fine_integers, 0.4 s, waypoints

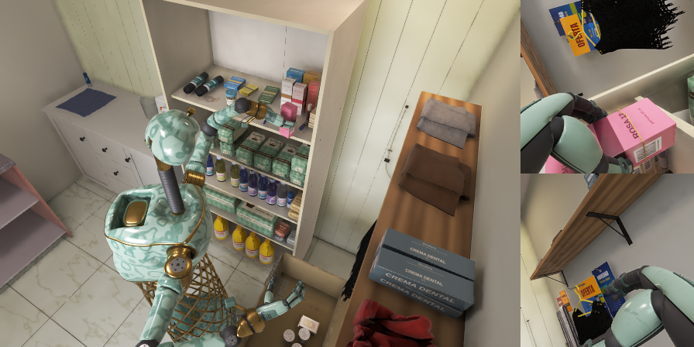R 391 -252 1273, 43 90 -8, 84 -37 39, 68, tips 13 -1 105, 18 80 105, 3 80 105. L 445 358 1377, 62 61 -50, -70 71 0, 45, tips 13 -12 105, 18 -70 105, 4 -70 105. Camera 299 -619 2098, 3 69 -72, 100 -4 1
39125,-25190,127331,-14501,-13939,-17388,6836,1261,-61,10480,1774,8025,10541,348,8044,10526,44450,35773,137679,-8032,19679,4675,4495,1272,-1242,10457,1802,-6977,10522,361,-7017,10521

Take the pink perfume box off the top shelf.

36730,-24301,129785,-12746,-17449,-13343,6982,1274,-174,10463,1769,8081,10530,348,8107,10525,40582,22582,136836,-3603,20805,2174,2996,1303,-2756,10244,1768,-6099,10450,360,-6381,10435
